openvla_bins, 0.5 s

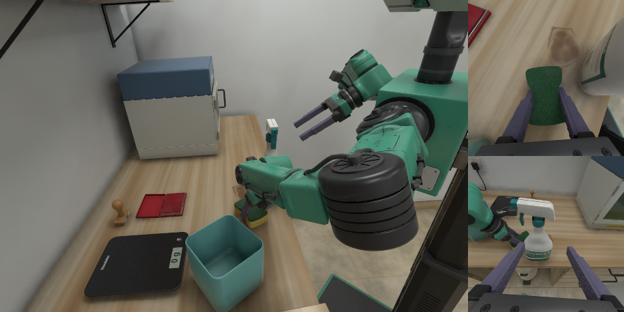R 199 -78 735, -78 53 33, 3 -50 86, 80. L 51 166 746, -19 58 79, 85 -31 43, 44. Camera 536, -6 -87 -50

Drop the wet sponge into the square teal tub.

128 128 128 128 128 128 255 145 135 112 128 129 130 134
